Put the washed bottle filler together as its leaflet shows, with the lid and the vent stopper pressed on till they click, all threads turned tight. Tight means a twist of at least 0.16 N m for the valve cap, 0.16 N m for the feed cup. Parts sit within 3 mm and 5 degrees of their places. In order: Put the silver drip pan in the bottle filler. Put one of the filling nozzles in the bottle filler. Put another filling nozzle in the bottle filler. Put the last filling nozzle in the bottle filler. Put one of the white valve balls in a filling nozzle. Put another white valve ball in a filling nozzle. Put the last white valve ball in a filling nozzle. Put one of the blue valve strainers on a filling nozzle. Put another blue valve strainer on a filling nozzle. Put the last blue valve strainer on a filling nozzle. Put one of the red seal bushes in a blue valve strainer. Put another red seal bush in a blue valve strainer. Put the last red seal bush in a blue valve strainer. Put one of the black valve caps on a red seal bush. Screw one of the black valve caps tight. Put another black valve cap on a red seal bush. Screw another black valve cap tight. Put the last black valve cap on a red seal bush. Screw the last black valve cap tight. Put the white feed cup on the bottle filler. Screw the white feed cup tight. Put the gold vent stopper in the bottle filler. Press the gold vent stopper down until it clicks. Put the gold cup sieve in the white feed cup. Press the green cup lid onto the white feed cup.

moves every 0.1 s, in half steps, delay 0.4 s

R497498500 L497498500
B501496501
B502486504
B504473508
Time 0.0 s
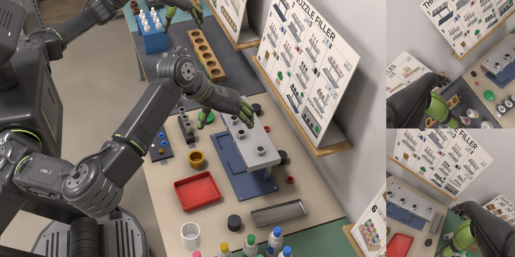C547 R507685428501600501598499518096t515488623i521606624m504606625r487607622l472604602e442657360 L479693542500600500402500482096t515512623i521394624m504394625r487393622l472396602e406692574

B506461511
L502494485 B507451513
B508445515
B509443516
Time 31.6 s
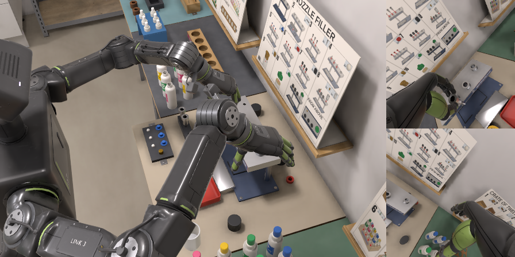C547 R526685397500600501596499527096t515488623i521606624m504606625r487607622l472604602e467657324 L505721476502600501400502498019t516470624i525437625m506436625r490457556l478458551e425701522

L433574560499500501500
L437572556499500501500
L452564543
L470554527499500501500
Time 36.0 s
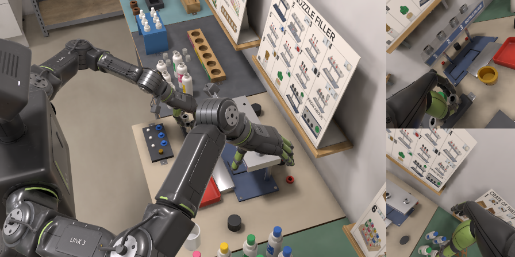C547 R526685397500600501596500527096t515488623i521606624m504606625r487607622l472604602e467657324 L479763499503600502400503497019t515470624i524437625m506436625r490457556l478458551e387713538

Ri502500500m501500500r500462496l502480507
Rm502500500r502438471l505448498
Ri502500500m502500500r502448450l507438471
Rr503476452l505461452
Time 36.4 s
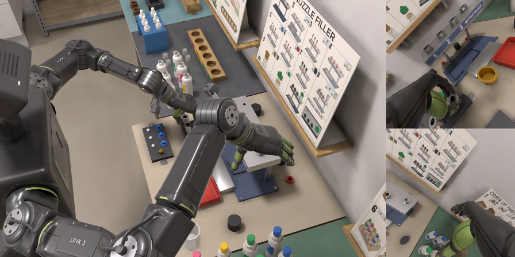C547 R526685397500600501596500527096t515488623i521606624m504606625r487606622l472604602e467657324 L479763499503600502400503497019t516470624i523437625m506437625r490457556l478458551e387713538

Rr501496474l502488464 Lt501483495m500507497
Rl500501484
Rr500500498
R493508507t500511501i500485501m500488500r500500499l500500497 Lt500491498i500505499m500504499
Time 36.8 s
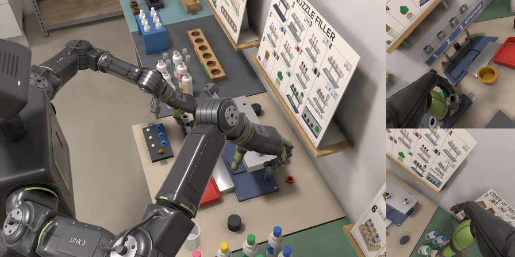C547 R526685397500600501596499527096t515488623i524605624m506606625r490541582l478542588e467657324 L479763499503600502400503497019t516470624i523437625m506437625r490457556l478458551e387713538

R483528520501500499500t500512501 Lt501500500i500499500m500500501
R474552537500500497500t500514501i500488500m500488500 L499496499t500502500i500498500m500498500
R466572552500500494500t500504501i499500500m500498500 L499494499t500504500i499496500m500496500
R461584559500498494500t501517500i499493500m500491499r500500498l501501498 L497480500t500506500i500493500m500493499r500501502l500501501
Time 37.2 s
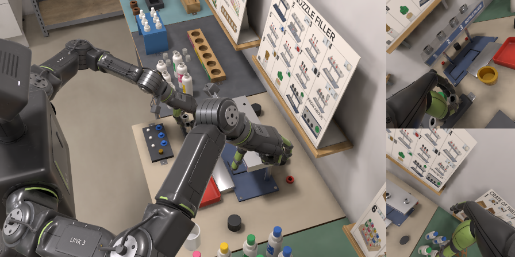C547 R526686397500600501596499527096t515488623i524605625m506606625r490540567l478539561e467657324 L479762499503600502400503497019t516471624i523437625m506437625r490457556l478458551e387713538

R458588561502498496500t500503500i500498500m500498500r500500499l501500500 L497456503500502500500t499505500r500503503l501503503
R457588563503500495500t500516499i500491500m500492500r500500498l500500499 L488430513500512500500t499503500r500501505l501502505
R457588563503500495500t499495500i501502500m500500501r500500501l500500501 L474408534499526501500r500501503l501501503
R457586560502498496500e525524552 L460398549500536503500r500500502l500500502
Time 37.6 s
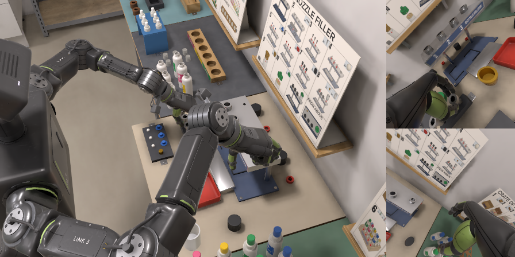C547 R520698406503600501596497527075t515502625i523591626m506593625r490540566l478539560e470661327 L479762499503600502400503498026t516474624i523433626m506433626r490457556l478458551e387712538

R457586560502498496500m500502500e525526561 L456394558500544503500r500501505l500500502
R458586561503500495500t500497499 L453396561499548501500
R461588562503500495500 L453394561499548501500
R465588563502498496500 L455394561500548503500l501500502
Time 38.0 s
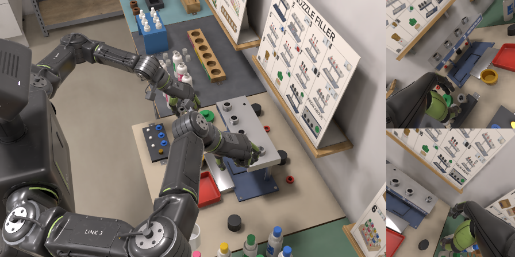C547 R511720422507600502596493528064t515509625i524587626m506588626r490540566l479539559e476666337 L474743505502600501401502514035t515478624i523428626m506428625r490459561l479461555e380703541

R469586565500498494500 L455396561498548504500r500500501
R475586568502498493500 L457408554498544504500
R482584573 L464424543500538503500l500500501
R494578575502498496500 L476450527501524501500
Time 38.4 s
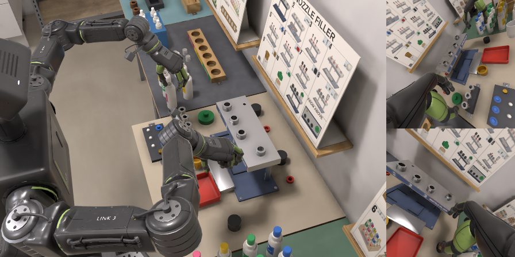C547 R504737434510599503595489528067t514506624i524588626m506588625r490540566l479539560e481674353 L466724517502600501410501543035t515478624i523428626m506428625r490460565l478461557e372695543

R510572577503498495500 L488476511
R517558568
R521542554 L499498496499502501500
R519522534501498499500
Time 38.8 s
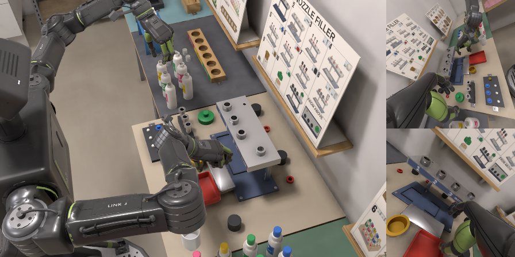C547 R500758452514599504595486529068t514506624i524588626m506588625r490540566l479539560e481687371 L457706529501600500427501569035t515478624i523428626m506428625r490460566l479461559e376692543

R511506512 L499498496500500500500
hold
R499496496
L499498499
